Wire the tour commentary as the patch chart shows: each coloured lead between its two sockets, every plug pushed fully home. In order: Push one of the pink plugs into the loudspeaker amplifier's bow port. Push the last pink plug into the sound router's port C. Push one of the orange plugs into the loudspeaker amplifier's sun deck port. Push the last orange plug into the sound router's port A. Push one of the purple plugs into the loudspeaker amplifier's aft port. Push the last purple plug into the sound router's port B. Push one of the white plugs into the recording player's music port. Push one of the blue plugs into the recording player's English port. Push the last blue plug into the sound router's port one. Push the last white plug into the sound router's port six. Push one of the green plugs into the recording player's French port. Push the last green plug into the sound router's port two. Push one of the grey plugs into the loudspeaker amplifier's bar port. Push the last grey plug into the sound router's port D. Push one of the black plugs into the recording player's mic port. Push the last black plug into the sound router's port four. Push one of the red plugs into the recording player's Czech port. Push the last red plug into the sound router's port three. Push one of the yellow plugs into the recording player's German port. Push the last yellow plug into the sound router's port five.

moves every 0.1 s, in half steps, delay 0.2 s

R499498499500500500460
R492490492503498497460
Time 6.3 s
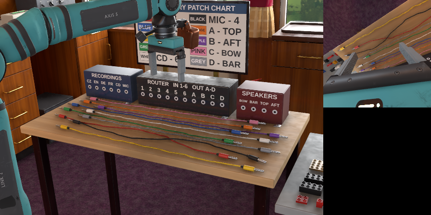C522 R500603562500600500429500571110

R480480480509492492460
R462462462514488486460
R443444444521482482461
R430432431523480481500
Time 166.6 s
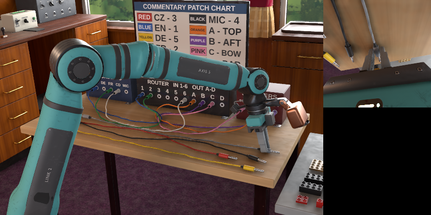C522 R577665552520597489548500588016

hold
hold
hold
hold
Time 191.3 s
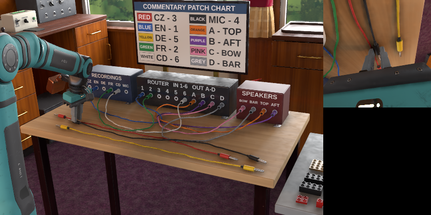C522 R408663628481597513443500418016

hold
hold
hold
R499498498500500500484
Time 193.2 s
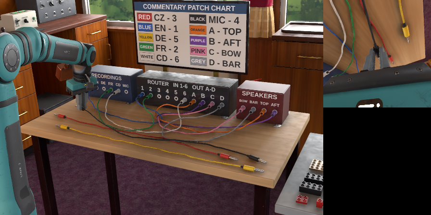C522 R415651635485597517424500434013

R563478549500554500500
R564488552501552498500
R565498553501552498500
R563502557501552498500
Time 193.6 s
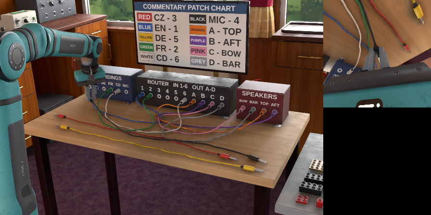C522 R425647643491598520408499462013

R560510559501554498500
R558512561502554499500
R555516561502554498500
R551516562502552498500
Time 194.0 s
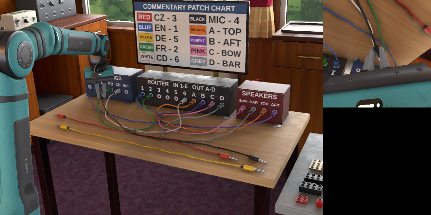C522 R434648652497598522401500489013

R549518562500552500500
R546518563500552500500
R540520559500554500500
R533518551502552498500
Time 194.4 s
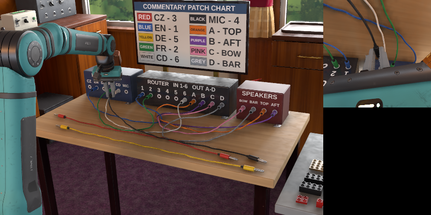C522 R441650661503598522401500513013

R525512537501548498500
R519508526501540497500
hold
R505500506500514500500
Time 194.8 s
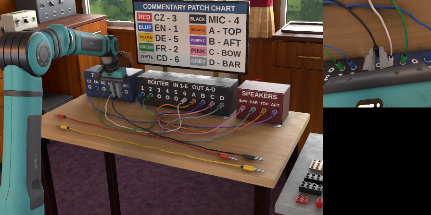C522 R446654669509598520408500539013

hold
hold
hold
hold
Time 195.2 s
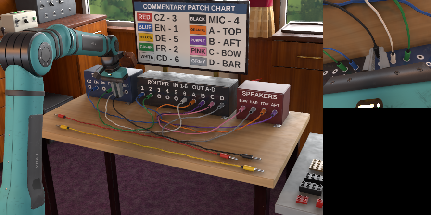C522 R447654670511598519412500547013

R502496499
R504496503
R506496508
R507496510
R509496513
R509496513
